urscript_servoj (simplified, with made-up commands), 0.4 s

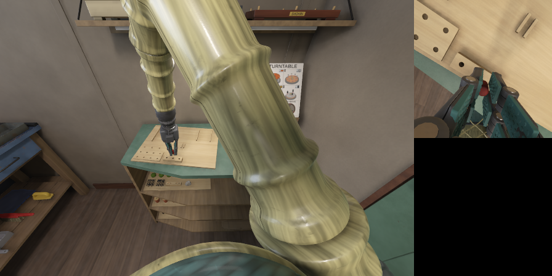R joints 144 -13 0 111 19 -34 10, 697 -133 86, 1 0 -100, -30 -95 -1, 12. Torso joints 633. Camera 126 -39 613, 69 -36 -63, -46 -89 0
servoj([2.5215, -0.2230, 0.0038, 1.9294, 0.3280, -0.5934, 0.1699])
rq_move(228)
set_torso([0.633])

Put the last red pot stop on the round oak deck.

servoj([2.5845, -0.1335, -0.0605, 2.0051, 0.2746, -0.5961, 0.0994])
rq_move(255)
